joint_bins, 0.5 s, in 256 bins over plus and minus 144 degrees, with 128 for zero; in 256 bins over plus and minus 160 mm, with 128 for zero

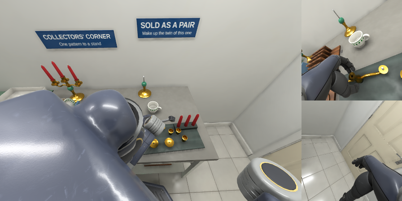R joints -26 73 86 123 -39 -103 -86, 398 -339 192, 0 0 -100, 100 0 0, 96, tips 15 -12 123, 21 106 124, 4 106 125, -13 107 122, -28 104 102. L joints 11 -21 4 130 -30 -89 54, 271 359 59, 0 0 -100, -27 -96 0, 36, tips 15 -21 124, 24 -72 125, 6 -73 125, -10 -40 66, -22 -39 60. Torso joints 621. Base. Head 55 46. Camera 78 66 664, 40 57 -72, 82 -57 0

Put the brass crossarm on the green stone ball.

128 128 128 128 128 128 128 255 128 128 128 128 128 128 128 128 128 128 128 128 128 128 128 128 128 128 128 128 128 128 63 128 125 128 128 133 128 128 134 128 128 128 128 128 128 128 128 128 128 128 128 128
